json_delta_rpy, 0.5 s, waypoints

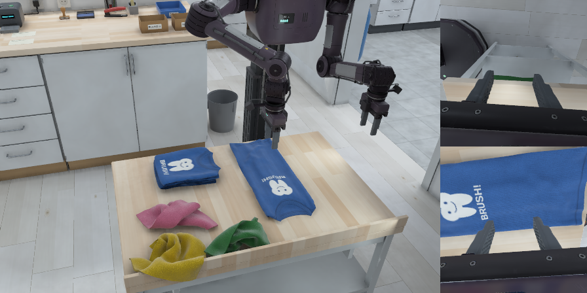R 479 -192 923, 1 0 -100, -100 0 -1, 59. L 476 195 921, 0 0 -100, 100 0 0, 60. Base. Camera 1590 -677 1713, -80 21 -56, 25 97 2

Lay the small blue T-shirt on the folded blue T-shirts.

{"right": {"position": {"x": 0.2, "y": -1.5, "z": -0.4}, "rotation": {"roll": 0.1, "pitch": 0.0, "yaw": 0.0}}, "left": {"position": {"x": 0.3, "y": -2.0, "z": 0.3}, "rotation": {"roll": 0.1, "pitch": 0.0, "yaw": 0.0}}, "base": {"forward": 8.4, "left": -128.3, "turn_left": 0.0}}
